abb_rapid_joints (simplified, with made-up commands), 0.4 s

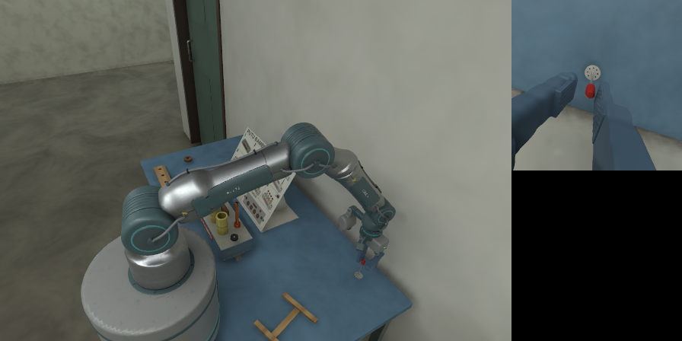R joints 12 66 74 0 40 -16, 679 -143 87, 0 0 -100, -6 100 0, 26. Torso joints 341. Base. Camera -7 -583 1009, 39 70 -60, 88 -48 1
MoveAbsJ [12.5,65.7,74.0,0.0,39.8,-15.9], v10, fine, tool0;
g_MoveTo 26.1;
Set_torso [341.0];
Set_base [0.0,0.0,0.0];

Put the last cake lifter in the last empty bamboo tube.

MoveAbsJ [12.6,65.9,73.9,0.1,39.8,-16.1], v10, fine, tool0;
g_MoveTo 0.1;
